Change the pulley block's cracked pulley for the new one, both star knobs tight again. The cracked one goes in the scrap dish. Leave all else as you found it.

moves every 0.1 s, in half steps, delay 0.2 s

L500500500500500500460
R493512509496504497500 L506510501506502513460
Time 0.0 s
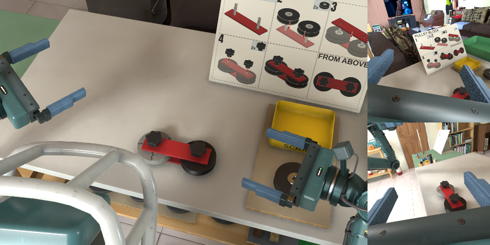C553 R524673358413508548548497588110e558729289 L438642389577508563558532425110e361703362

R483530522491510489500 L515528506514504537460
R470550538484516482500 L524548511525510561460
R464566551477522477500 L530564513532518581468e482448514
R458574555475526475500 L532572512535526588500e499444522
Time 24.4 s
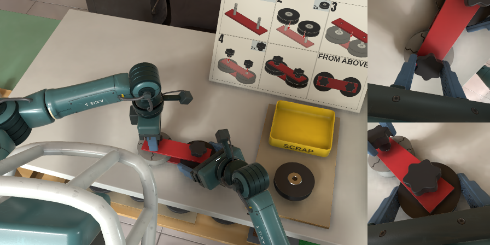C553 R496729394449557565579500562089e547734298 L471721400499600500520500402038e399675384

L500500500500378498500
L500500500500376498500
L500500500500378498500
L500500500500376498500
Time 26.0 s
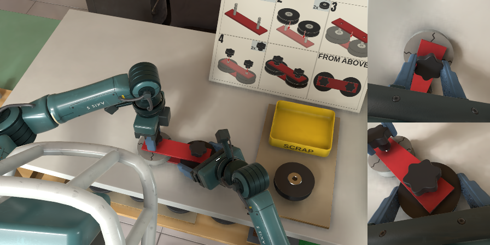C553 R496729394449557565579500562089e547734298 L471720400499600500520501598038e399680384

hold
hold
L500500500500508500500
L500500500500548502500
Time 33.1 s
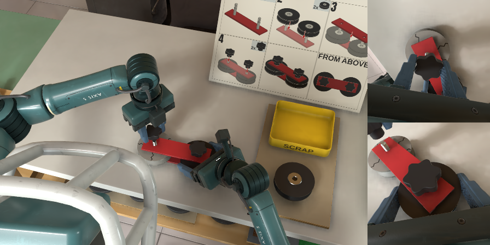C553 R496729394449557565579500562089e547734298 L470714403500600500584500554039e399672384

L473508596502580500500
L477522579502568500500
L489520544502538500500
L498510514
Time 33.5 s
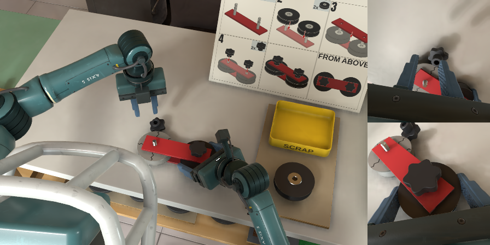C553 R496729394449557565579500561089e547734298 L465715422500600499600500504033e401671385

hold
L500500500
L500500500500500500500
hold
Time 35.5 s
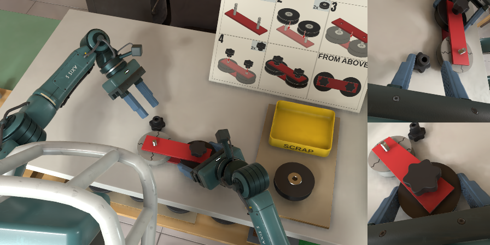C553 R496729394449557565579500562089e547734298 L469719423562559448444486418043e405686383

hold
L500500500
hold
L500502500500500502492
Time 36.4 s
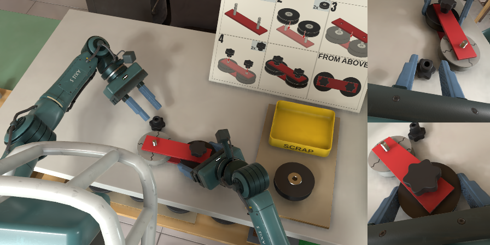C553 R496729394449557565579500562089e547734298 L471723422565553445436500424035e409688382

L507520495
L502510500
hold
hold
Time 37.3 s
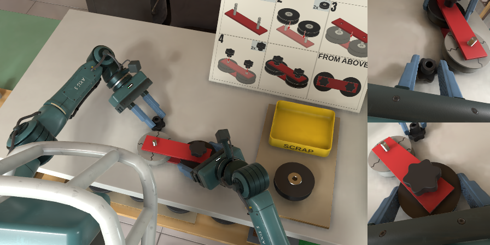C553 R496729394449557565579500562089e547734298 L473728420565553446436500423022e408691381

hold
L500502500500500500492
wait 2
L500486500500500502500
L498474500505500507500
L496474502515500522500
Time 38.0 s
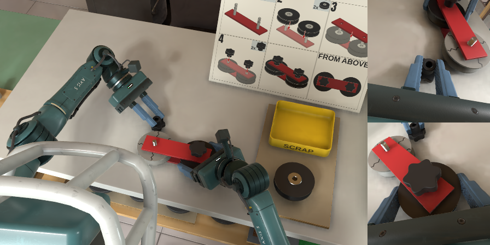C553 R496729394449557565579500562089e547734298 L473727420565553446436500423021e408690381

L493488505523500540500
L491498507528498547500
L491502507530498549500
L489504507530496549500
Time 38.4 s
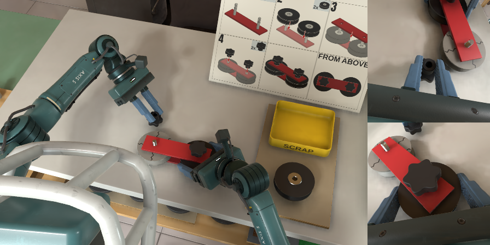C553 R496729394449557565579500562089e547734298 L472724421550574455437496422021e404686383

L489502507532496549500
L487504508532496547500
L489502507532496547500
L489502509532496547500
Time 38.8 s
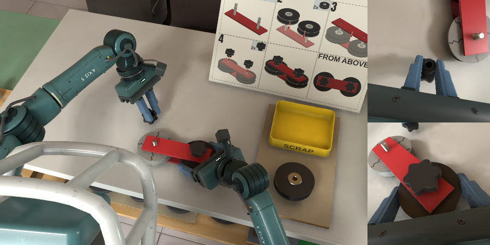C553 R496729394449557565579500562089e547734298 L469725423521595476441492419021e404680384

L487500510534496546500
L487500510534496544500
L487500508535496544500
L489500507536496546500
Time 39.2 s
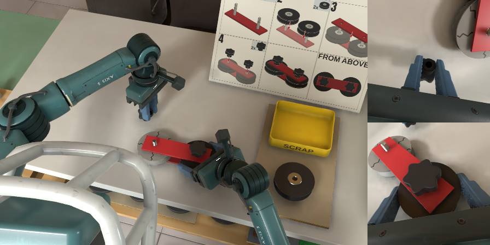C553 R496729394449557565579500562089e547734298 L466725425489599499446493416021e410674384

L489502509535496544500
L491514507528496535500
L493524505523498525500
L496524502512498515500
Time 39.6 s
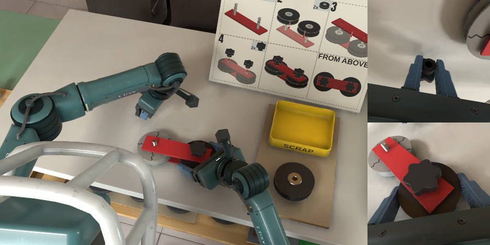C553 R496729394449557565579500562089e547734298 L464726426460589522450498413021e418672383

L500516500505500505500
hold
hold
hold
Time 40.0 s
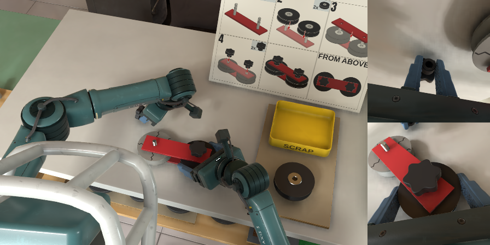C553 R496729394449557565579500562089e547734298 L464730427454585527450500413021e420674382

L500502500
L500502500500500500539
hold
L500502500
hold
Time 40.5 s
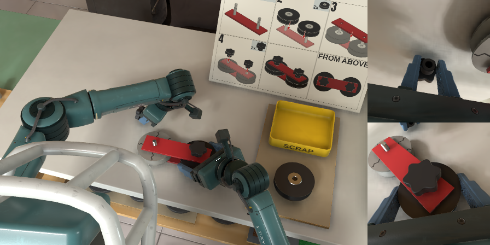C553 R496729394449557565579500562089e547734298 L464730427454585527450500413035e420674382

hold
hold
L500498500
L500484500
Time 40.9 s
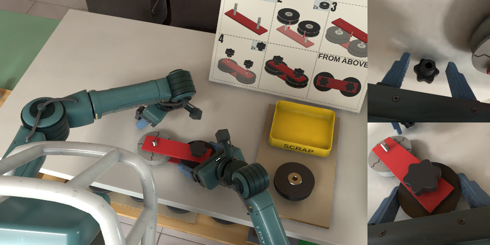C553 R496729394449557565579500562089e547734298 L464730427454585527450500413060e420674382

L502472500495500495500
L500472500487500477500
L496484502477500462500
L493494505472500453500
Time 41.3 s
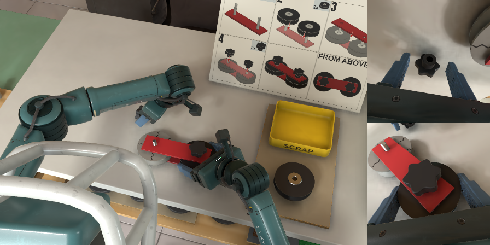C553 R496729394449557565579500562089e547734298 L464726427459588523450500413060e418672383

L494502503472500451500
L494502503472500449500
L495502505472500449500
L495502505472500451500
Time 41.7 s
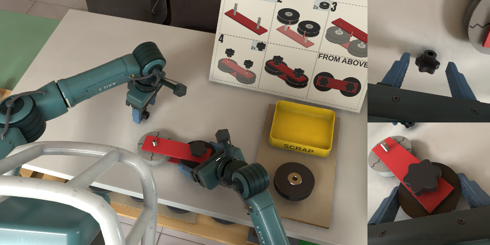C553 R496729394449557565579500562089e547734298 L463725427492600504450500413060e403674384

L494502503472500451500
L494500503472500451500
L493498505472500451500
L493496505472500451500
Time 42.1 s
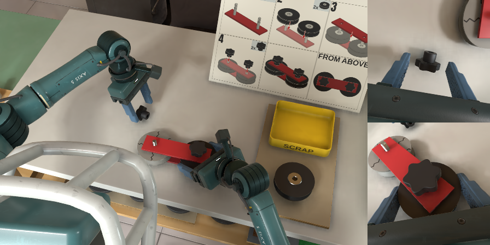C553 R496729394449557565579500562089e547734298 L462725428528595484451500413060e394680383

L492496503472500451500
L492494503472500451500
L493494505472502451500
L495494505477502458500
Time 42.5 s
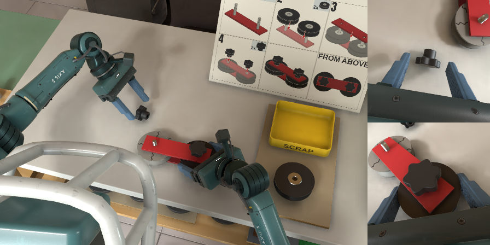C553 R496729394449557565579500562089e547734297 L460724429558574467451500413060e391687381

L494496503482500468500
L498496500490500483500
hold
hold
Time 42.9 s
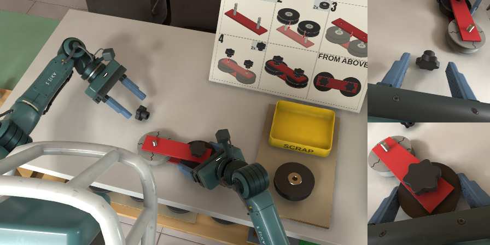C553 R496729394449557565579500562089e547734298 L459723430574553458450500413060e395690381

hold
L511516495500496500497
L523530487500494500497
L523536487
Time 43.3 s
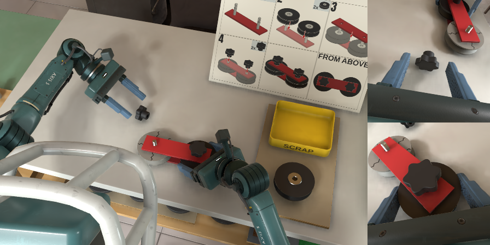C553 R496729394449557565579500562089e547734298 L460724429574553459451500413058e395690381

L515528492500498500500
L508518497
hold
L500500500
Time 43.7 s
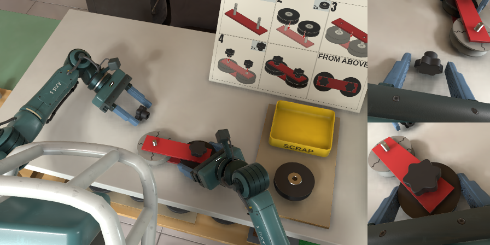C553 R496729394449557565579500562089e547734298 L463730427575553460453500412057e394694380

L500500500500500500480
L500500500
hold
hold
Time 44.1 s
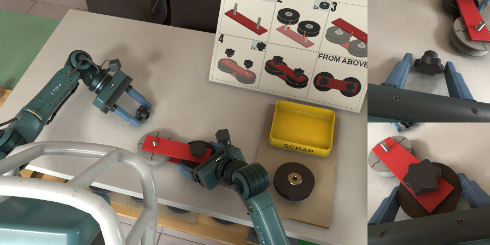C553 R496729394449557565579500562089e547734298 L463730427575553460453500412044e394694380

hold
hold
L500486500502500504493
L500474500505500509504
L500476500513500525500
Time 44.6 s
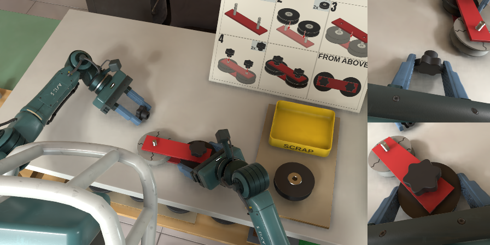C553 R496729394449557565579500562089e547734298 L463729427574554460453500412043e394694380

L500490500521500538500
L500498502526500547500
L498502502526498549500
L498502502526500549500
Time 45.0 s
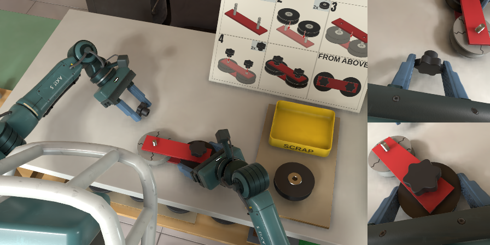C553 R496729394449557565579500562089e547734298 L463726427559575469453500412043e391688381

L498502502526500549500
L498502502526500549500
L496502502526500549500
L496500502526500549500
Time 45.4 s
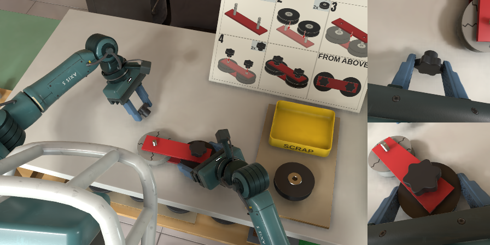C553 R496729394449557565579500562089e547734298 L463727428528595485453500412043e394681383

L494498503526500549500e545478505
L494498503526500549500
L496500502526500549500
L496498502526500549500
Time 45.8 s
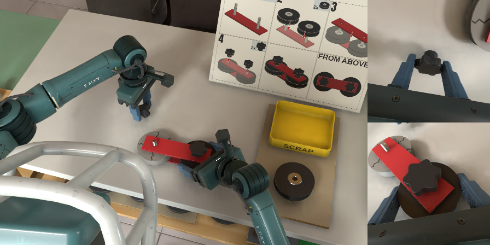C553 R496729394449557565579500562089e547734298 L462727428493600504453500412043e403676384

L496500502526500549500
L498508502523500542500
L498518502518500532500
L498520500510500519500
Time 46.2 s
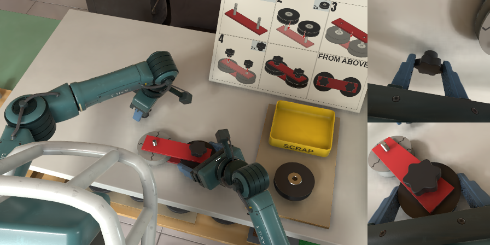C553 R496729394449557565579500561089e547734298 L461727429461589521453500412043e416673383

L500514500
L500506500
hold
hold
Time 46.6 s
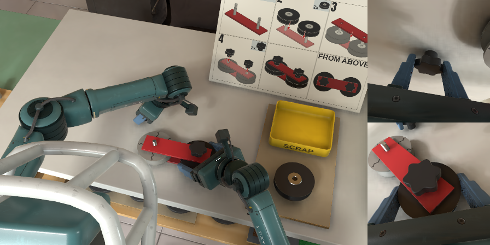C553 R496729394449557565579500561089e547734298 L461730429453585525453500412043e419674383

R500500500500500500517 L500502500500500500517
hold
hold
hold
R503488494 L500486500
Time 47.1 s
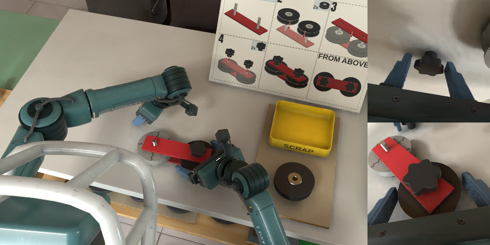C553 R496729394449557565579500561106e547734298 L461730429453585525453500412060e419674383

R512468484 L500462500
R516452480485512508500 L501440494503496490500
R514452482458534521500 L502434480509490471500
R507460491437552532460 L498448470513486454540
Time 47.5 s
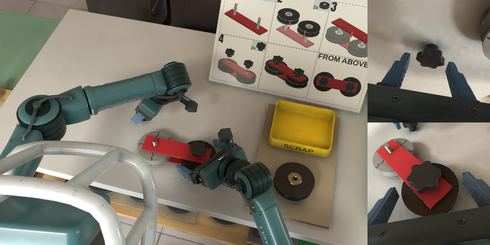C553 R498724392450559564581504559106e549732298 L461724429455586526453502412060e417671383

R502474496431562532460 L497470462513482442540
R500482500431568530460e473468578 L499488458511478436540e381498496
R498486500433572526465e507446572 L499494456508478433535
R498486502436576522500e534426566 L500494454504478433500
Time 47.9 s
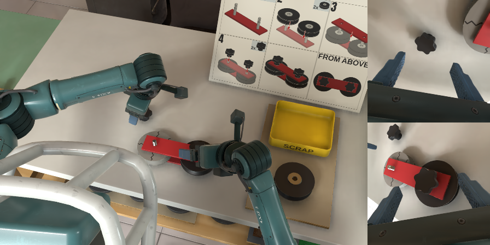C553 R499717391460576552591540511084e543728313 L461716421487594531470526408084e396669384

R500488502440580519500e544414561 L500494454498478432500
R500486500443586515500e539408558 L501494456494478432500
R500486500447588510500e529406553 L499494456490480433500
R498486500450590506500e520400550 L499492454486482433500
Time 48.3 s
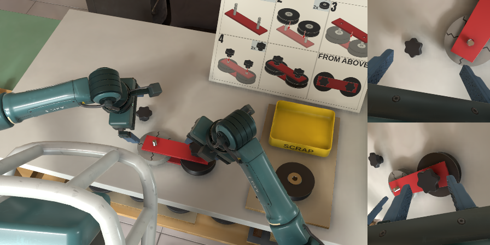C553 R499715391474590534571542444058e550711326 L461714412527591533500534406110e373675378

R498486502454592503500e514396547 L498490452482484434500
R500484502457594497500e505392544 L500492454480486434500
R500486502461594493500e495392539 L503498455476488434500
R497492504469584490500e486404532 L508514465479492446500
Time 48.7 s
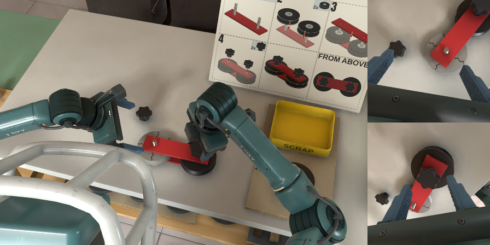C553 R499712391489598515519517403058e553690336 L461712402562573529525517405110e355682366

R493502507479564490500e483428522 L516536484488498469500
R495508507487540493500e487458512 L520540498497500488500
R497506504 L512524503
hold
